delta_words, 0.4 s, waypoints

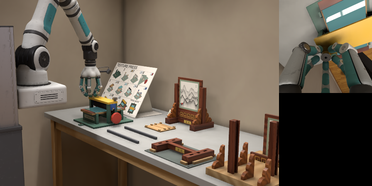R -258 356 2035, 0 100 0, -63 0 -78, 32, tips 0 -24 146, 23 -8 146, 14 20 146, -14 20 147, -23 -7 146. Base. Camera 494, 0 17 99, 100 0 0

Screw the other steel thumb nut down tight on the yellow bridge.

R right 0 ccw 1 close 7t500505500i496502500m497497500r502496500l504501500 B500500500
